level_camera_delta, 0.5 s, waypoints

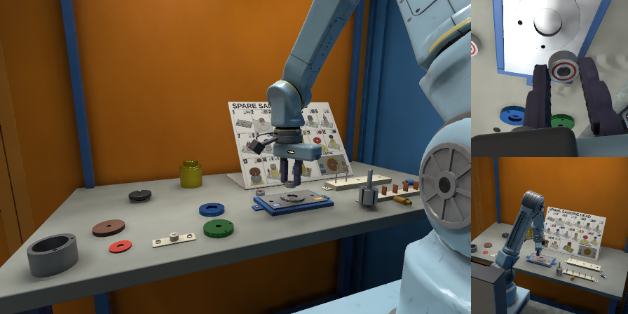R 122 158 562, 0 100 0, 70 0 -72, 24. Camera 229, 0 18 98, 100 1 0

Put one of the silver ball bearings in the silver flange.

R512522522501500500476
